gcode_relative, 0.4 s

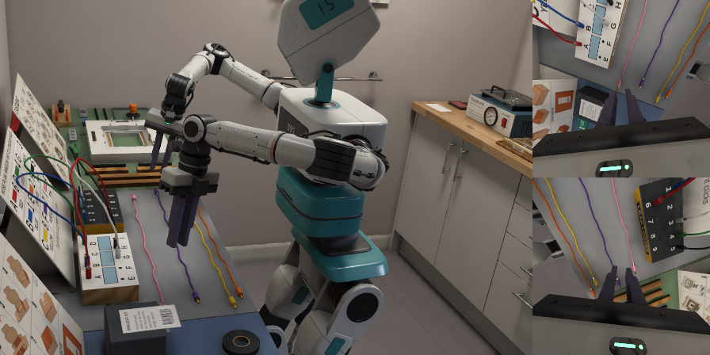R 455 -241 134, 18 -9 -98, 88 -44 20, 20. L 499 249 163, 17 10 -98, -88 -42 -20, 20. Base. Camera 768 1420 840, -34 -86 -39, -94 33 10

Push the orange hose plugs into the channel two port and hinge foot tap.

T1 G91 G1 X-64.2 Y-48.9 Z-17.9 A-13.4 B8.2 C6.1 S19.9
T2 G91 G1 X-86.0 Y-2.4 Z-31.4 A13.8 B7.9 C-6.4 S19.9
